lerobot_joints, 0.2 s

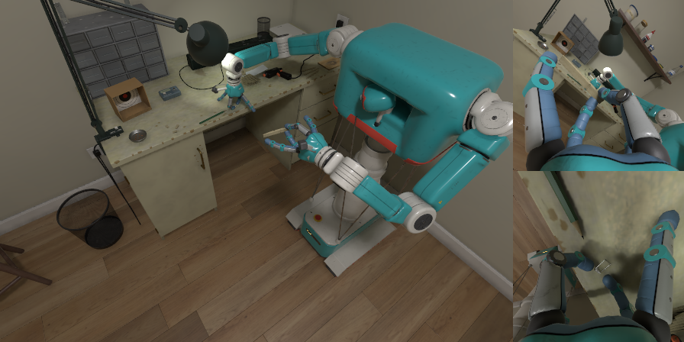R joints 5 67 0 99 67 -96 162, 362 -546 751, -1 -1 -100, -88 -48 1, 22, tips 0 -17 111, 92 0 112, 0 18 111, -96 0 109. L joints 43 9 -15 100 -95 59 -39, 474 -55 1023, 9 -100 0, 1 0 100, 4, tips 0 8 123, 75 0 122, 0 -9 122, -76 0 122. Torso joints 355. Camera 881 372 1540, -37 -52 -77, -82 57 1
{"right_j1.pos": 5.3, "right_j2.pos": 66.9, "right_j3.pos": 0.1, "right_j4.pos": 99.4, "right_j5.pos": 67.0, "right_j6.pos": -95.6, "right_j7.pos": 161.6, "right_grip.pos": 17, "right_thumb_x.pos": 0.0, "right_thumb_y.pos": -17.5, "right_thumb_z.pos": 110.7, "right_index_x.pos": 92.2, "right_index_y.pos": 0.0, "right_index_z.pos": 112.1, "right_middle_x.pos": 0.0, "right_middle_y.pos": 17.8, "right_middle_z.pos": 111.2, "right_ring_x.pos": -96.2, "right_ring_y.pos": 0.0, "right_ring_z.pos": 108.6, "left_j1.pos": 43.2, "left_j2.pos": 8.6, "left_j3.pos": -15.3, "left_j4.pos": 100.4, "left_j5.pos": -95.1, "left_j6.pos": 59.4, "left_j7.pos": -38.5, "left_grip.pos": 3, "left_thumb_x.pos": 0.0, "left_thumb_y.pos": 8.2, "left_thumb_z.pos": 123.2, "left_index_x.pos": 75.0, "left_index_y.pos": 0.0, "left_index_z.pos": 121.7, "left_middle_x.pos": 0.0, "left_middle_y.pos": -9.4, "left_middle_z.pos": 122.1, "left_ring_x.pos": -75.6, "left_ring_y.pos": 0.0, "left_ring_z.pos": 122.0, "t1.pos": 354.6}

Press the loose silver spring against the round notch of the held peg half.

{"right_j1.pos": 5.4, "right_j2.pos": 66.6, "right_j3.pos": -0.3, "right_j4.pos": 99.1, "right_j5.pos": 66.6, "right_j6.pos": -95.4, "right_j7.pos": 161.6, "right_grip.pos": 17, "right_thumb_x.pos": 0.0, "right_thumb_y.pos": -17.4, "right_thumb_z.pos": 110.7, "right_index_x.pos": 96.1, "right_index_y.pos": 0.0, "right_index_z.pos": 108.2, "right_middle_x.pos": 0.0, "right_middle_y.pos": 18.0, "right_middle_z.pos": 111.1, "right_ring_x.pos": -96.3, "right_ring_y.pos": 0.0, "right_ring_z.pos": 108.9, "left_j1.pos": 43.2, "left_j2.pos": 8.6, "left_j3.pos": -15.3, "left_j4.pos": 100.4, "left_j5.pos": -95.1, "left_j6.pos": 59.4, "left_j7.pos": -38.5, "left_grip.pos": 0, "left_thumb_x.pos": 0.0, "left_thumb_y.pos": -8.8, "left_thumb_z.pos": 112.7, "left_index_x.pos": 75.1, "left_index_y.pos": 0.0, "left_index_z.pos": 121.6, "left_middle_x.pos": 0.0, "left_middle_y.pos": 14.6, "left_middle_z.pos": 105.1, "left_ring_x.pos": -75.5, "left_ring_y.pos": 0.0, "left_ring_z.pos": 122.1, "t1.pos": 354.6}
